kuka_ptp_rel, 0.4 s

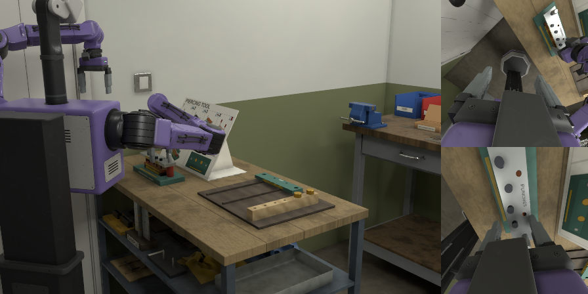R joints 70 35 114 96 -59 -129 55, 521 -135 91, 0 1 -100, 73 -68 0, 62. L joints 151 20 54 86 1 -110 83, 461 90 361, 0 0 -100, 0 -100 0, 94. Torso joints 751. Base. Camera -1212 -800 621, 94 23 -26, 23 -97 -1

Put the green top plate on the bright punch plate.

R: PTP_REL {A1 5.35, A2 4.59, A3 0.78, A4 1.46, A5 9.28, A6 -5.21, A7 1.79}
L: PTP_REL {A1 0.05, A2 -0.15, A3 0.03, A4 -0.11, A5 0.13, A6 -0.10, A7 0.09}
